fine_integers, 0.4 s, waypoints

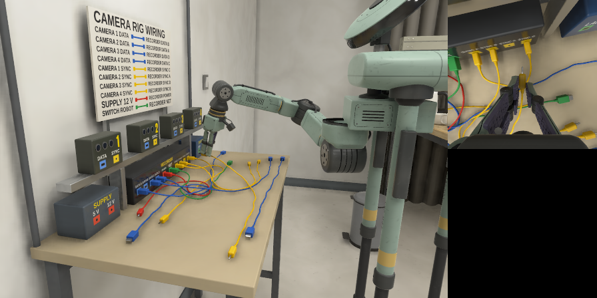R 714 -173 82, 26 -6 -96, -22 -97 0, 13. Base. Camera 336 999 381, 25 -94 -23, -97 -26 0
71387,-17266,8223,30625,-3472,4222,1304,0,0,0

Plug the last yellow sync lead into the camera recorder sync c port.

75237,-16415,5316,31057,-211,4337,10,-57,-43,-2
